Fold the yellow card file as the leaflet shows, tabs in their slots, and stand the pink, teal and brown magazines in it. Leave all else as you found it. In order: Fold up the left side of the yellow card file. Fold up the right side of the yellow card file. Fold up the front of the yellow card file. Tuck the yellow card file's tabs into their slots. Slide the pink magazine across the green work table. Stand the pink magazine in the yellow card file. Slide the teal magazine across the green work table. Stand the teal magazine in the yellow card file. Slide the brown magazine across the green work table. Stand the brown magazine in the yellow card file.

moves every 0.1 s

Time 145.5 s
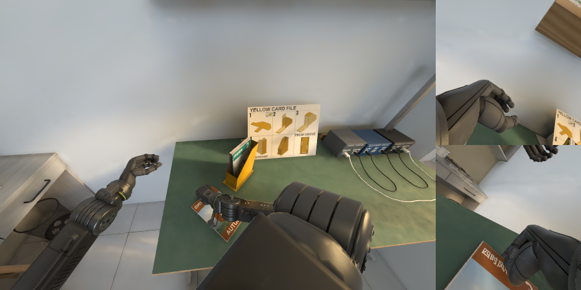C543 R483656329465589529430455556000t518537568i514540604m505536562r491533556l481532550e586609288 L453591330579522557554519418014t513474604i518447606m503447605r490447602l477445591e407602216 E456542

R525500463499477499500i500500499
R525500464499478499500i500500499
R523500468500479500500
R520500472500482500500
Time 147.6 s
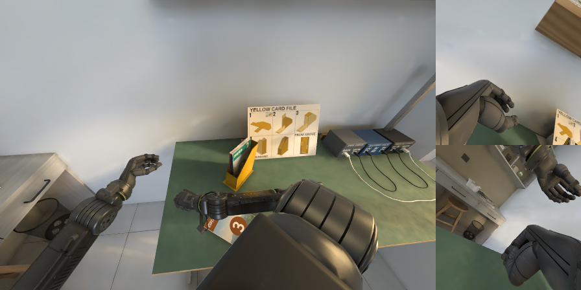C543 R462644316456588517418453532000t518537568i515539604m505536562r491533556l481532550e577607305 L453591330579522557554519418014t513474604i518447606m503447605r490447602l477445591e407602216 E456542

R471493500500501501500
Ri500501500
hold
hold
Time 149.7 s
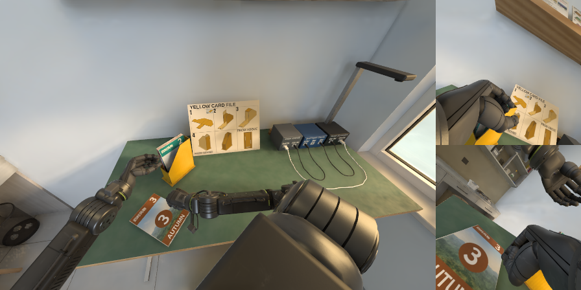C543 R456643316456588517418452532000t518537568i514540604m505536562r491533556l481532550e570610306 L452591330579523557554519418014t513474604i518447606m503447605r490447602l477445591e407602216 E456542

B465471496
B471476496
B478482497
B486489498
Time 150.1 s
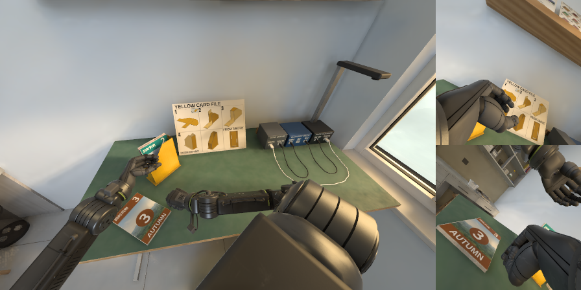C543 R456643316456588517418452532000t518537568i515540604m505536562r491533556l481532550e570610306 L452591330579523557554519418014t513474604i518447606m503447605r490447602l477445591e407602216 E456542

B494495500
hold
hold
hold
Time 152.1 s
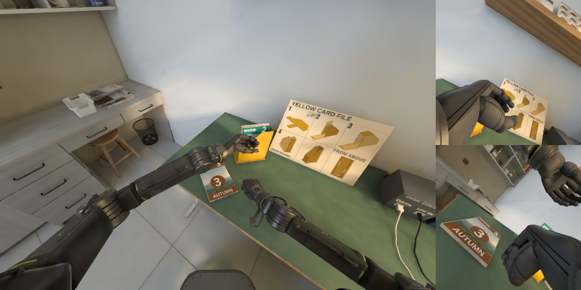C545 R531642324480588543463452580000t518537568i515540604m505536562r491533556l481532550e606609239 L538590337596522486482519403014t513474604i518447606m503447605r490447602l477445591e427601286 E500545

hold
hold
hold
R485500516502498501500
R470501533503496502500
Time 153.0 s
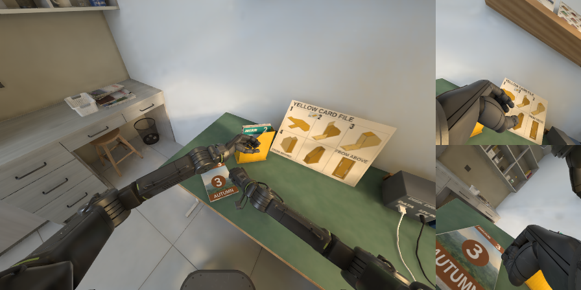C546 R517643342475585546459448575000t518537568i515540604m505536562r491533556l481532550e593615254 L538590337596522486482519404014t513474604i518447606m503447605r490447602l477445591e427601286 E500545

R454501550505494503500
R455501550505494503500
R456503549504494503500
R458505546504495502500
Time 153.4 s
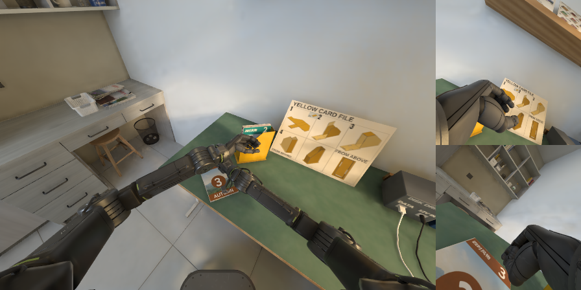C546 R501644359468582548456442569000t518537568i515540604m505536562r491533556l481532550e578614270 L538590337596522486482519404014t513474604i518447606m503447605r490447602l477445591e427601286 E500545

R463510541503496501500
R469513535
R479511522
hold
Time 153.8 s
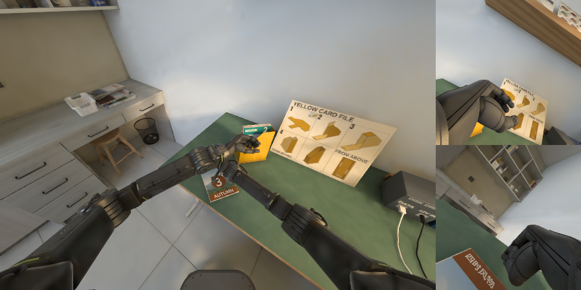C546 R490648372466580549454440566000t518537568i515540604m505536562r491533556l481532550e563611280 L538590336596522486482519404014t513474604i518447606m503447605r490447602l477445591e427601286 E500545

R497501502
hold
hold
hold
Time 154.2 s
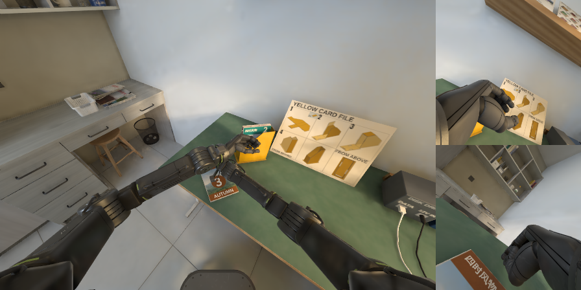C546 R489648373466580549454440566000t518537568i515540604m505536562r491533556l481532550e562611280 L538590336596522486481519404014t513474604i518447606m503447605r490447602l477445591e427601286 E500545

R499492501
R499487502
R500496501
R501512499
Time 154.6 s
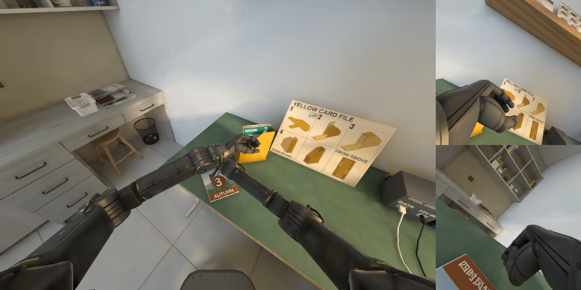C546 R489646373466580549454440566000t518537568i515540604m505536562r491533556l481532550e562610281 L538590336596522486481519404014t513474604i518447606m503447605r490447602l477445591e427601286 E500545

R502524497
R502526495
R503519483500499500500
R504510470
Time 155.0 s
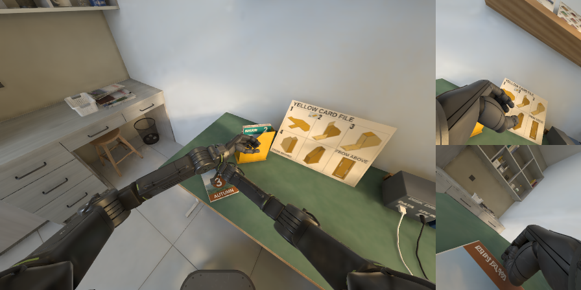C546 R490654372466580549454440566000t518537568i515540604m505536562r491533556l481532550e559612278 L538590336596522486481519404014t513474604i518447606m503447605r490447602l477445591e427601286 E500545

R504503456500498500500
R504500448499498499500
R504499443498497498500e531514467
R505499442497497498500
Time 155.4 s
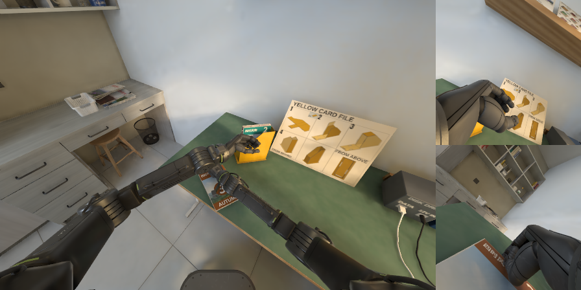C546 R491655358466581548452441565000t518537568i514541605m505536562r491533556l481532550e568619267 L538590336596522486481519404014t513474604i518447606m503447605r490447602l477445591e427601286 E500545

R507499442496497498500i500499500
R509500441496496498500
R511500442496494497500
R513500444496492497500
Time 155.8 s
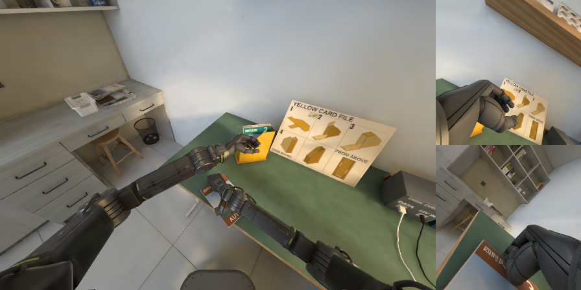C546 R494655337466584543447446565000t518537568i514541605m505536562r491533556l481532550e579621256 L538590337596522486481519404014t513474604i518447606m503447605r490447602l477445591e427601286 E500545

R514500449496490497500
R514500456497490498500i500498499
R510500470
R505500485499496499500i500498499
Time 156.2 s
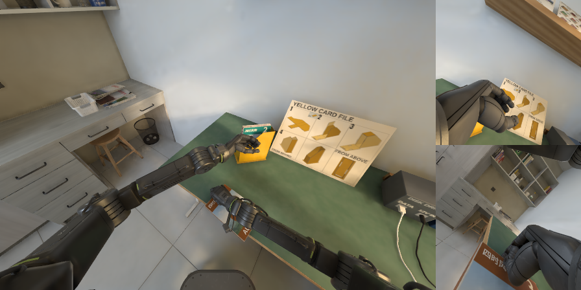C545 R498655322465586537440449562000t518537568i514540604m505536562r491533556l481532550e589618251 L538590337596522486481519404014t513474604i518447606m503447605r490447602l477445591e427601286 E500545

hold
Ri500499500
R500499499
hold
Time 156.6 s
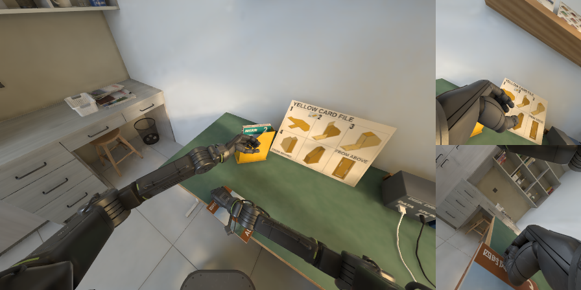C546 R498655320465587535438450561000t518537568i515540604m505536562r491533556l481532550e591617251 L538590337596522486481519404014t513474604i518447606m503447605r490447602l477445591e427601286 E500545

R504499490499498500500i500501500
R511499474498494499500
R518500460498490497500
R524500453497488497500
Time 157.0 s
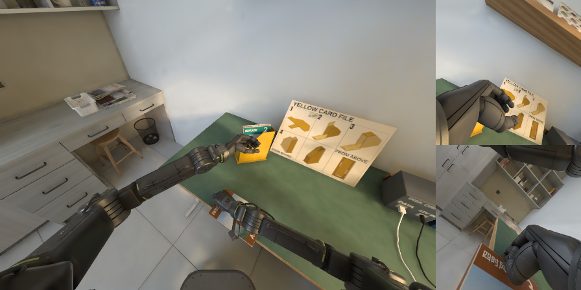C546 R501655315464587533436451559000t518537568i515539604m505536562r491533556l481532550e596615249 L538590337596522486481519404014t513474604i518447606m503447605r490447602l477445591e427601286 E500545

R526500453497488497500
R527499457497489497500
R521500467498491498500
R513500480
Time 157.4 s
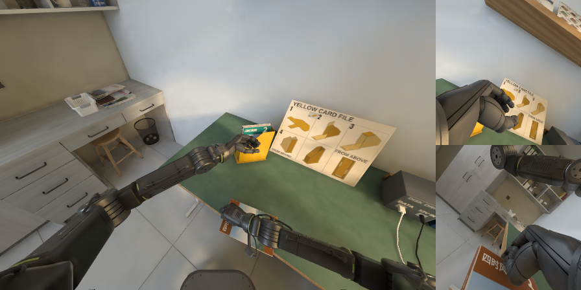C545 R510655299464590525426456551000t518537568i515539604m505536562r491533556l481532550e608606246 L538590337596522486481519404014t513474604i518447606m503447605r490447602l477445591e427601286 E500545

hold
hold
hold
hold
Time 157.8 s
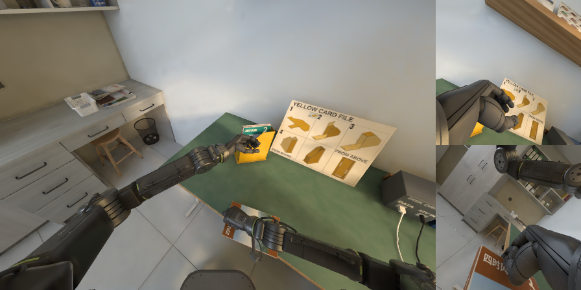C545 R511655297463590524425456549000t518537568i515539604m505536562r491533556l481532550e610605245 L538590337596522486481519404014t513474604i518447606m503447605r490447602l477445591e427600286 E500545

R498489502i499503501
R497479507500502500500e503494511
R501473519501506500500e503493512
R507474531501510501500i500501500
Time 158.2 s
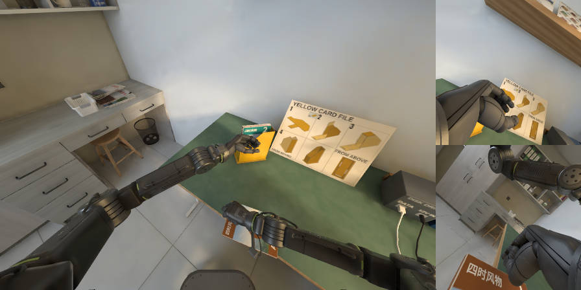C545 R511649301464590526427456552000t518537568i514541605m505536562r491533556l481532550e610604248 L538590337596522486481519404014t513474604i518447606m503447605r490447602l477445591e427601286 E500545

R513475542502513502500i500499500
R516478546502514502500
R512484535502511502500
hold
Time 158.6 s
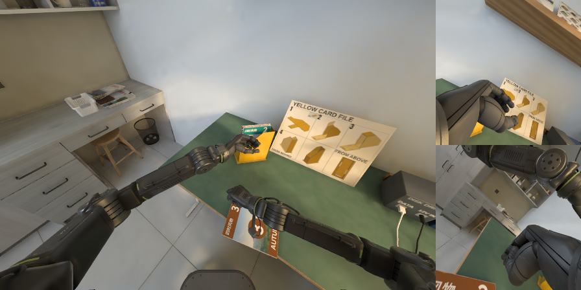C546 R516642315466588532436453561000t518537568i514540604m505536562r491533556l481532550e610603250 L538590337596522486481519404014t513474604i518447606m503447605r490447602l477445591e427601286 E500545

hold
hold
hold
hold
R500498499 L499497499
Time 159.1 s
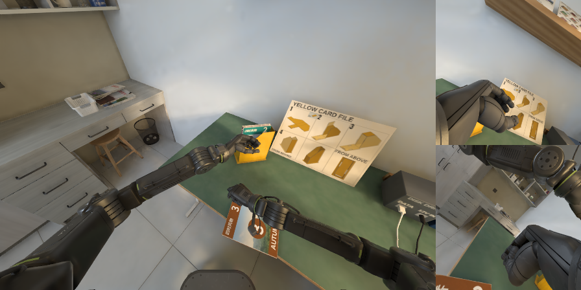C545 R516642316466588533437453561000t518537568i514540604m505536562r491533556l481532550e610603250 L538590337596522486481519404014t513474604i518447606m503447605r490447602l477445591e427601286 E500545

R500492499e500493502 L499492499e500492501
R500484499e500484502 L500483499e500484501
R499475499e500477502 L500475498e500476501
R499468499e501472503 L500468498e501472502
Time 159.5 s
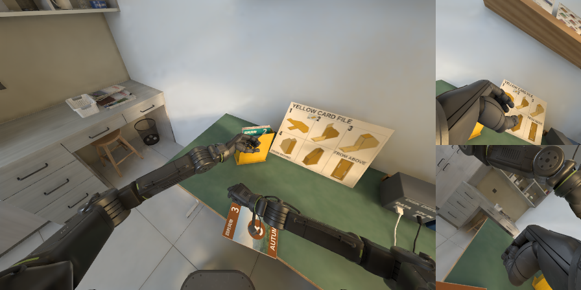C546 R516641316466588533437453561000t518537568i514540604m505536562r491533556l481532550e610603250 L538589337596522486481519404014t513474604i518447606m503447605r490447602l477445591e427600286 E500545

R499468499e500472502 L499469498e500472501
R500470499e500472502 L499470499e500472501
R500473499e499474501 L499473499e500473500
R500474499e499474501 L499474499e500473501
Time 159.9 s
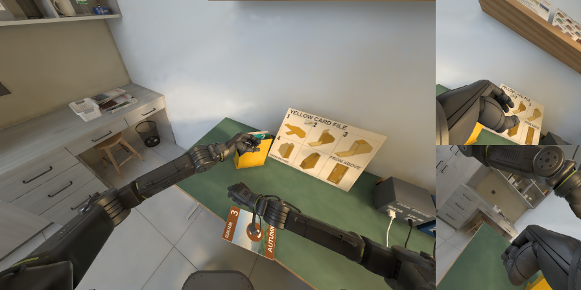C545 R516640316466588533437453561000t518537568i514540604m505536562r491533556l481532550e611602251 L538588337596522486481519404014t513474604i518447606m503447605r490447602l477445591e427600287 E500545

R499474499e499474501 L499474499e500473501
R499474499e499474501 L499473499e500473501
R499476499e499475500 L500476499e500474500
R500483499e498479499 L500483499e500478499
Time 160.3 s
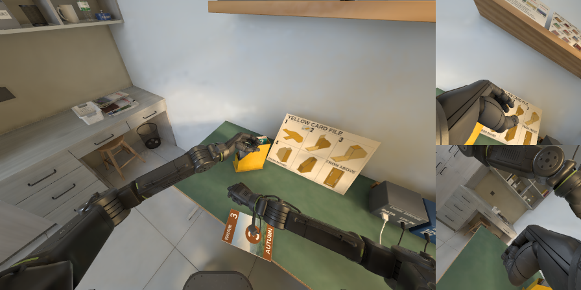C545 R516640316466588533437453561000t518537568i514540604m505536562r491533556l481532550e610601251 L538588337596522486481519404014t513474604i518447606m503447605r490447602l477445591e427599287 E500545

hold
hold
hold
hold
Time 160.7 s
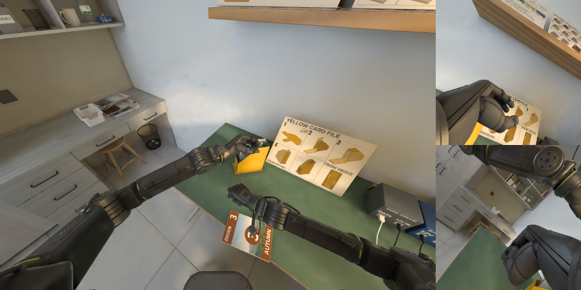C545 R516642316466588533437453561000t518537568i514540604m505536562r491533556l481532550e610603250 L538590337596522486481519404014t513474604i518447606m503447605r490447602l477445591e427601286 E500545

B501497497
B503486487
B506471475
B509460465
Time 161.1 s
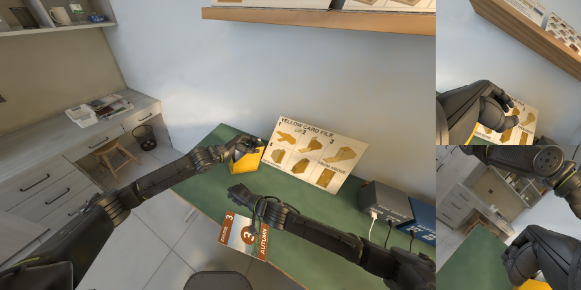C545 R518642316467588533436453561000t518537568i514540604m505536562r491533556l481532550e614603251 L539590337597522486482519404014t513474604i518447606m503447605r490447602l477445591e430600287 E500545

B510457461
B509461465
B506472475
R492497496500500499500 B503487489
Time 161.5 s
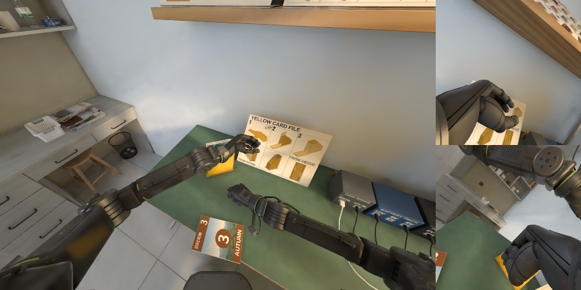C546 R515642315465588533437452561000t518537568i514540604m505536562r491533556l481532550e607603249 L537590336596523486481518403014t513474604i518447606m503447605r490447602l477445591e423601285 E500545

hold
hold
R499500501
hold
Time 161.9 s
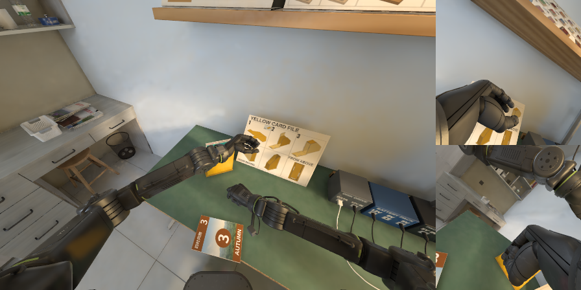C545 R516642315467588533436453561000t518537568i514540604m505536562r491533556l481532550e611603251 L538590337597522486482519404014t513474604i518447606m503447605r490447602l477445591e428600287 E500545

hold
hold
hold
hold
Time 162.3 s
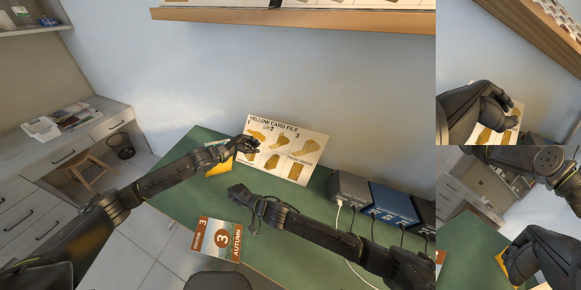C545 R516642316466588532437453561000t518537568i514540604m505536562r491533556l481532550e610603251 L538590337596523486481519404014t513474604i518447606m503447605r490447602l477445591e426601286 E500545

hold
hold
hold
hold
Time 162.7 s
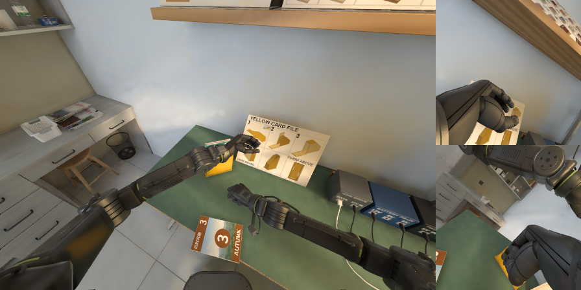C545 R516642316466588532437453561000t518537568i514540604m505536562r491533556l481532550e610603251 L538590337596522486481519404014t513474604i518447606m503447605r490447602l477445591e427601286 E500545

R518501493500502500500 L490512483494497497500t500503500i500497500m500497500r500497500l500497500
R537502488500504500500 L480525468487494493500t500505500i500495500m500495500r500495500l500495500
R551503483500506500500 L472535456482492491500
R556503481500506500500 L471537451481491490500
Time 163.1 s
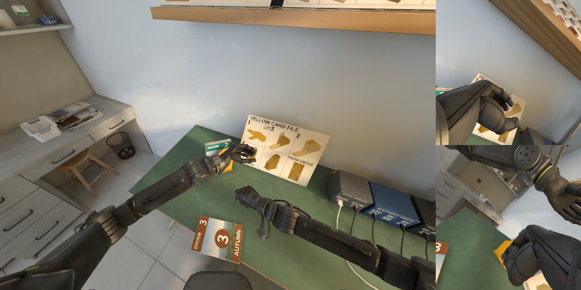C546 R526642313467588534439453564000t518537568i514540604m505536562r491533556l481532550e616598243 L533596329598516489487508401022t513478604i518443606m503443605r490443602l477441591e425610273 E500545

R556503481500506500500 L470538451480491490500
R557504482500506499500 L470539452480490489500
R556504483500507499500 L470539453480490489500
R553504483500507499500 L471539452480491489500
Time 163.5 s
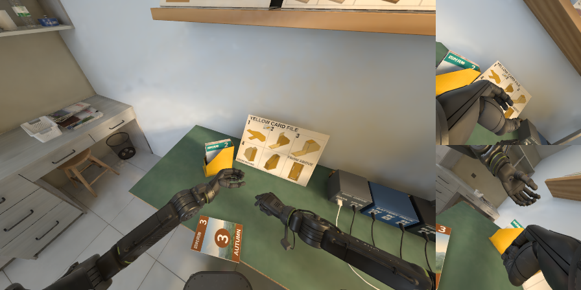C545 R545644307470588536444453568000t518537568i514540604m505536562r491533556l481532550e623589230 L523609314600502498498486401024t513479604i518442606m503442605r490442602l477440591e421621246 E500545

R538503487 L471539451480491490500
L471539451480491490500
L471539451480491490500
L470539452480491489500
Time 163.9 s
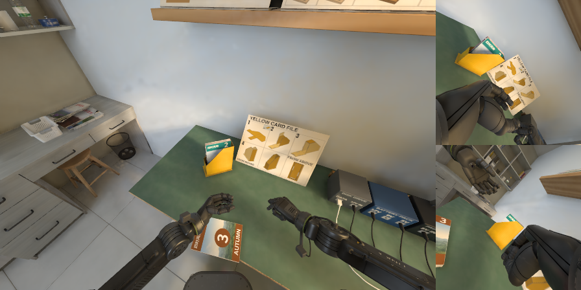C545 R555644305471588537446453570000t518537568i514540604m505536562r491533556l481532550e624585222 L515620301599493508505466406024t513479604i518442606m503442605r490442602l477440591e418620221 E500545

R500500500 L471538451480490489500
L471538451480490489500
L471538451480490490500
L471538451480491490500
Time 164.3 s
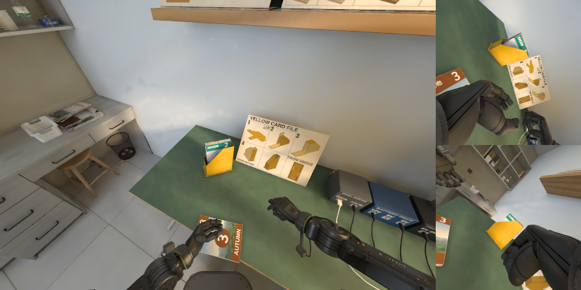C545 R555644305472589537446454570000t518537568i514540604m505536562r491533556l481532550e625585222 L504634283596483523509442419024t513479604i518442606m503442605r490442602l477440591e414612201 E500545

L471538451479491490500
L471538452479491490500
L471538453480490490500
L472538456480490490500e490480485
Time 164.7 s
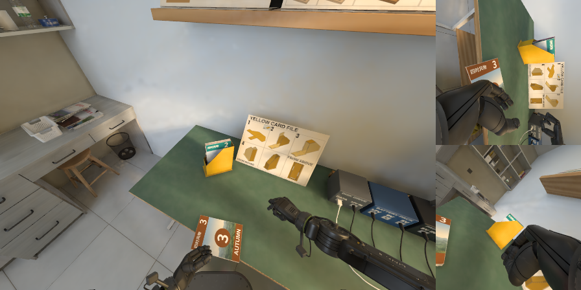C545 R555644305472589537446454570000t518537568i514540604m505536562r491533556l481532550e625585222 L494647267590480538509423436024t513479604i518442606m503442605r490442602l477440591e410602192 E500545

L473537464480489490500e494486489
L476536475481489491500
L479535488481487492500
L481535499481486493500
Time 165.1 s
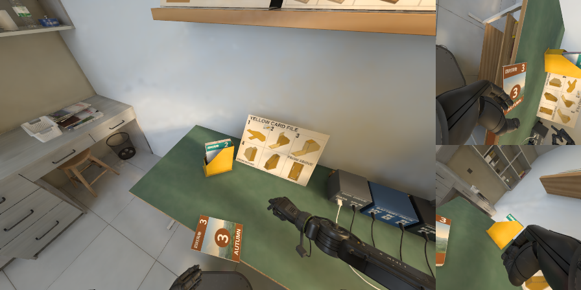C545 R555644305472589537446454571000t518537568i514540604m505536562r491533556l481532550e625585223 L485659258582481553507410456024t513479604i518442606m503442605r490442602l477440591e408599189 E500545

L482534506481486493500
L483533510482486494500
L483532512482485494500
L483532512482485494500
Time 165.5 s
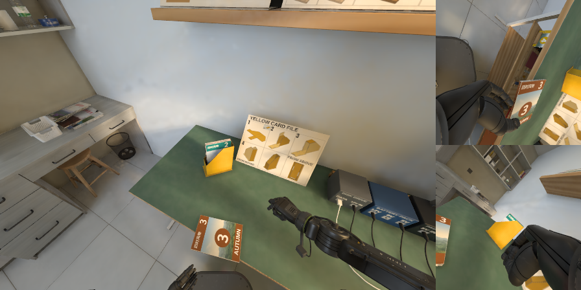C545 R555644305472589537446454571000t518537568i514540604m505536562r491533556l481532550e625585222 L479671262571488570505403477024t513479604i518442606m503442605r490442602l477440591e412602189 E500545

L484533511481485494500
L485531511482486494500
L489522508487490496500
hold
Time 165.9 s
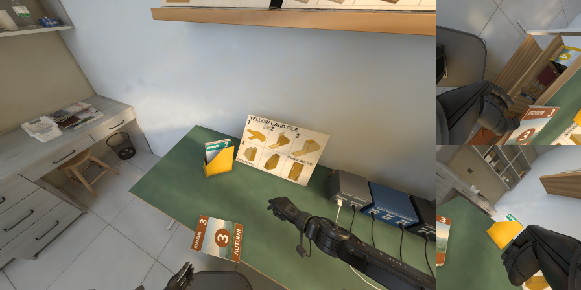C545 R555644305472589537446454571000t518537568i514540604m505536562r491533556l481532550e625585222 L474681265558498581500400498024t513479604i518442606m503442605r490442602l477440591e417605189 E500545

hold
hold
hold
hold
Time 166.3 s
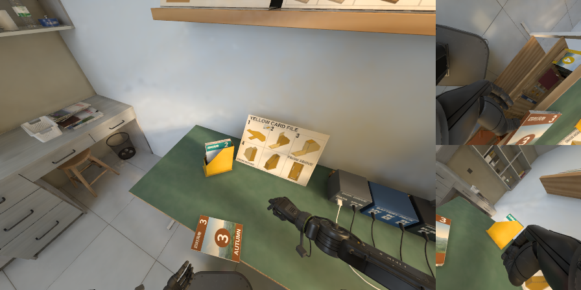C545 R555644305472589537446454571000t518537568i514540604m505536562r491533556l481532550e625585222 L473682266557500582500400500024t513479604i518442606m503442605r490442602l477440591e418606189 E500545

hold
L500500501
R499500501
hold
hold
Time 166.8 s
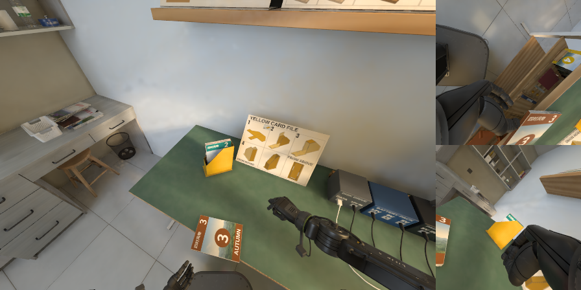C545 R555644305472589537446454570000t518537568i514540604m505536562r491533556l481532550e625585223 L473682266557500582500400500024t513479604i518442606m503442605r490442602l477440591e418606189 E500545

hold
L507500512
L515500524
L520500531
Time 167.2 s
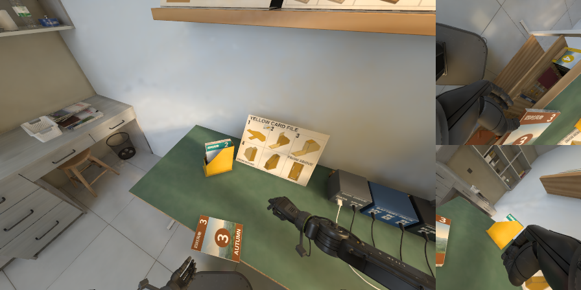C545 R555644305472589537446454571000t518537568i514540604m505536562r491533556l481532550e625585223 L476682271557500582500400500024t513479604i518442606m503442605r490442602l477440591e422608189 E500545

L521500531
L519500528
L517500525
L511500517
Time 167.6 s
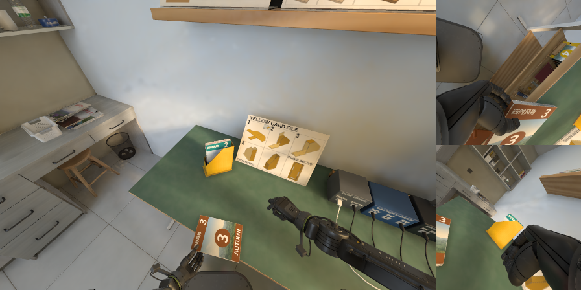C545 R555644305472589537446454571000t518537568i514540604m505536562r491533556l481532550e624585223 L483682280557500582500400500024t513479604i518442606m503442605r490442602l477440591e432613190 E500545

hold
L501500503
hold
hold
Lt500497500i500504500m500502500r500503500l500503500
